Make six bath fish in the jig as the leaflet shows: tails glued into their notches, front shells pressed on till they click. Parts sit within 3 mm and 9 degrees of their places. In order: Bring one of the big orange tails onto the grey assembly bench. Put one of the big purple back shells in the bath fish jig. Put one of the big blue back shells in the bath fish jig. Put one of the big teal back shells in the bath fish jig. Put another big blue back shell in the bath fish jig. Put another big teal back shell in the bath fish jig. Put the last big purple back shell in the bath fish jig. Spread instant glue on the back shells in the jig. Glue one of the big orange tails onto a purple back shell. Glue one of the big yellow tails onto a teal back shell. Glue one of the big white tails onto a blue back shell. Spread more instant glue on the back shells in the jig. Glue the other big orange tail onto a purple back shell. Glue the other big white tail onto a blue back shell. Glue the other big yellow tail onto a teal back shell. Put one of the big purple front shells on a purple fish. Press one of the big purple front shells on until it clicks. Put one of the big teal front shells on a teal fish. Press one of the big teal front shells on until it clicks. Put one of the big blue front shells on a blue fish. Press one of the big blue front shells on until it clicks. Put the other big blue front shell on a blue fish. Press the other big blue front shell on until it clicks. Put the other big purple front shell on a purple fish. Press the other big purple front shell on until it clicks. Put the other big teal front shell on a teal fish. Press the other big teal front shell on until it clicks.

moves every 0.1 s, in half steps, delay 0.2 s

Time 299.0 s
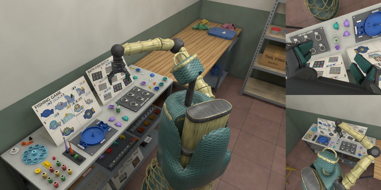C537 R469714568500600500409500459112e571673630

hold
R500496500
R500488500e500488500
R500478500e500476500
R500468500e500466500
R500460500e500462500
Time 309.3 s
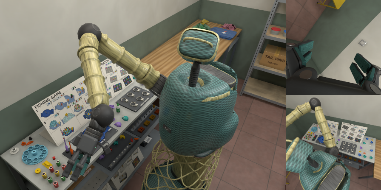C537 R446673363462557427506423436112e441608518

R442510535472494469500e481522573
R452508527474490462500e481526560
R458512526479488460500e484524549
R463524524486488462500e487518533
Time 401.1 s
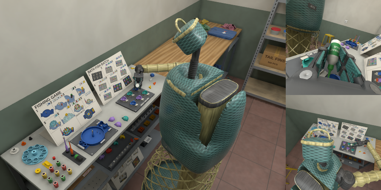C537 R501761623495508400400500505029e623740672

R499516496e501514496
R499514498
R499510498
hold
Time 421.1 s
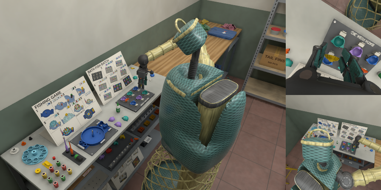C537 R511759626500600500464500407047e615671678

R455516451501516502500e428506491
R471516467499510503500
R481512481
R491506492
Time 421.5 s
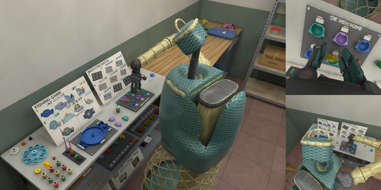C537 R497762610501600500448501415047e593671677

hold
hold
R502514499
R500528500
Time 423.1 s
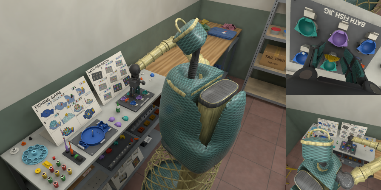C537 R495771609500600500447500415058e588675677

hold
R499488498
R503476501
R512472519e528488502
R523476541500498500503e552492507
R538480568e581494510
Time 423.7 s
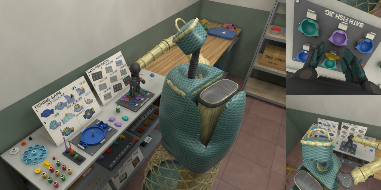C537 R496768610500600500447500415058e589674677

R550484587500498500500e600500511
R554490594500496500500e607506508
R555496596e599508503
R556500598501496497500e596510499
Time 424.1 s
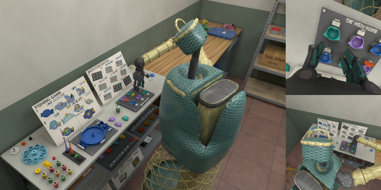C537 R505764626499600500449499414061e606673679

R556500598e593510496
R556500598502496499500e587510492
R553500597e579514490
R553504597502498499500
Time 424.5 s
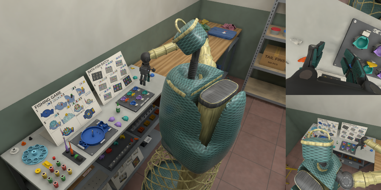C537 R516764645500600499451499413061e628675678

R552508593500496500500
R545514576
R533518559502498499500e536518493
R520516538
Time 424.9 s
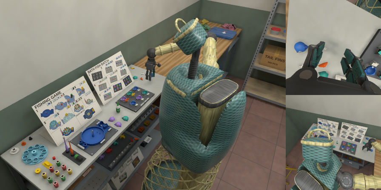C537 R529765669499600499454499411061e645678676

R511512522
R505504509
hold
hold
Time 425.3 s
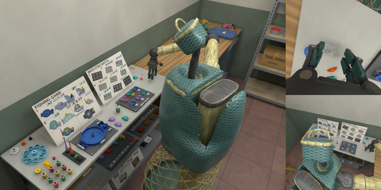C537 R534768676500600500454499411061e651681675

hold
hold
R499518498
R497536499499498498500
R498540501
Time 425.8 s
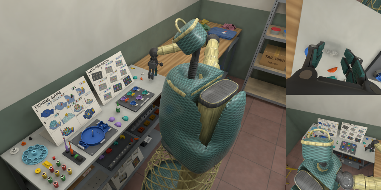C537 R534768676500600500454500411061e651681675

R498534501
R501524497
R501514496
R499506498
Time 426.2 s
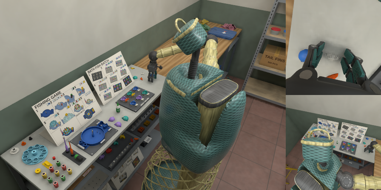C537 R534777677501600499455500411061e648682675

hold
hold
R497502499500500500481
hold
R500502500
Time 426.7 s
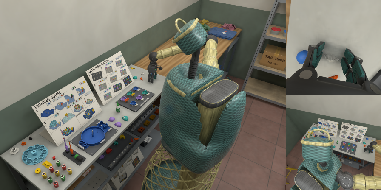C537 R534778676500600500455500411061e648683676

hold
R500504500500500500500
R500504500500500500493
R500504500500500500504
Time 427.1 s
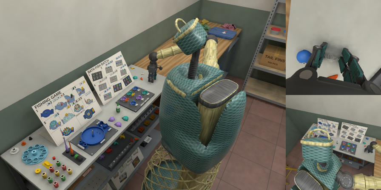C537 R533778676500600500455500411047e648683676

Re500506500
hold
hold
hold
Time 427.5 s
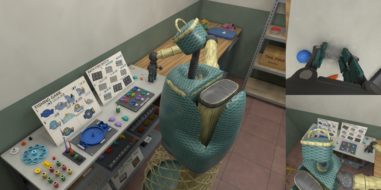C537 R533778676500600500455500411047e648683675

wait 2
R500492500
R500478500
R497458497
R494442487e503486497
R480430464499502498500e492482500
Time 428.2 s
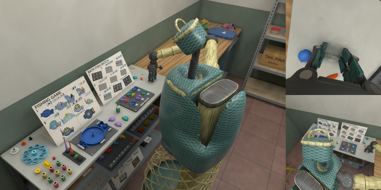C537 R534776677500600500455500411047e649682675

R467430441499506498500
R454454418499506498500
R448480405500506500500e438478511
R446494400498506501500e428486512
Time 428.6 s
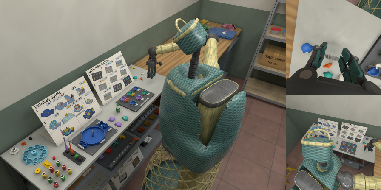C537 R530762669500600500453500412047e647677675

R448498399498506501500e424490511
R446502400498504501500e417488509
R448508405498504501500e414490506
R456514419500504500500e424496505
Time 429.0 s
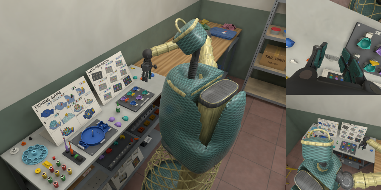C537 R518759648500600501449501414047e631673678

R468518439e438502503
R479516458498502501500e461504502
R486512475
hold
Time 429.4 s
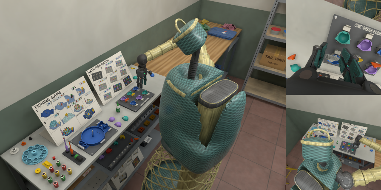C537 R509762630501600501447501415047e614672679

hold
R500500500
hold
R499502498
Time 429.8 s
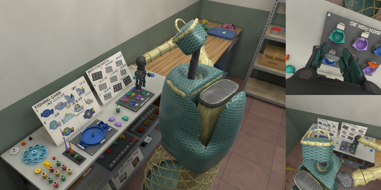C537 R507763627500600500446500416047e610672679

R500514500
R500526500500498500500
R500528500
R500522500
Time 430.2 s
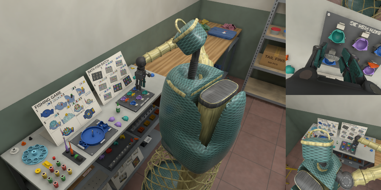C537 R507765627500600500446500416047e610673679

R500516500e499514503
R499510498
R499506498
R499506498
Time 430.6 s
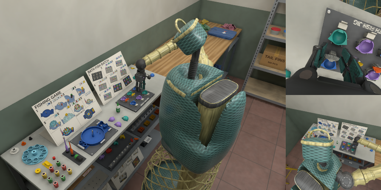C537 R507770627501600500447500415047e609675679

hold
R500500500500500500511
hold
hold
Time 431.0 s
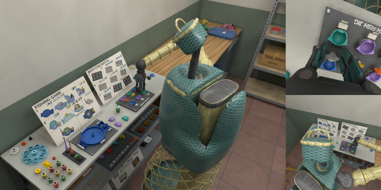C537 R507771627500600500447500415047e609676679

hold
hold
hold
R500488500
R499476496
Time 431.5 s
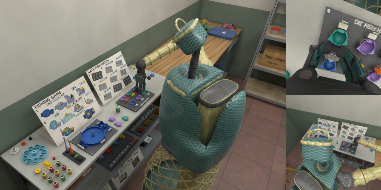C537 R507771627500600500447500415058e609676679

R494466481
R488462462500500500497e480482496
R481466431503500501497e454480493
R475472405503500503500e430480490
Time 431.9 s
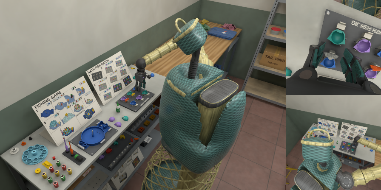C537 R506766625500600500447500415058e608673679

R471482392508500512500e418478486
R470494390513500523500e412484481
R469498392518502530500e406488479
R470498396519502534500e394490470
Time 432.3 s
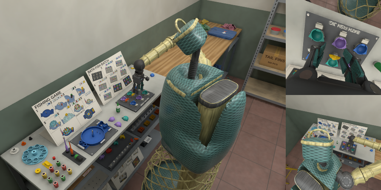C537 R501760606496600504447501415055e594669676

R470500398521500535500e381496462
R471500400522500537500e369504451
R471498406521500535500e365514442
R471498413521500535500e365536437
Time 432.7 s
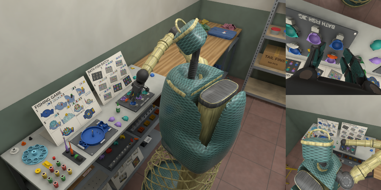C537 R495760583472594519446501416055e570666670

R465502421521500535500e366540425
R457504430525500538500e365530410
R451508450524500537500e387514414
R447514479520500529500e419480421
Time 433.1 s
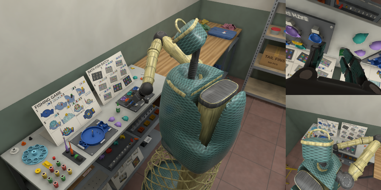C537 R488760564449579533446500416055e540672655

R456516501513500521500e446454435
R471514509508500512500e470462457
R484510509506500505500e487480479
R494504506503500501500e496492493
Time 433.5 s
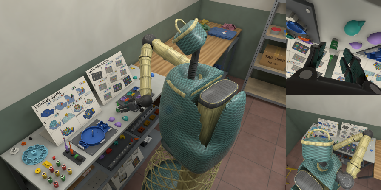C537 R477763558433560543446499416055e521669638

hold
hold
hold
hold
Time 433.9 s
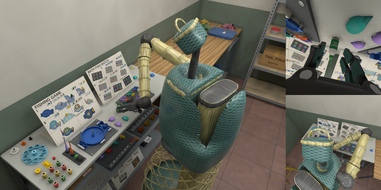C537 R475764559431557544446500416055e519666635

R490508507
R479518513
R474522517
R472522519
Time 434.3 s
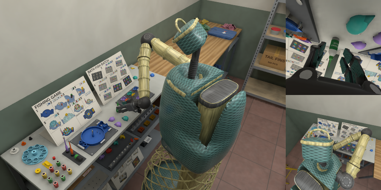C537 R474764559431557544446500416055e519666635

R476520516
R481516512
R486510509
R493506504
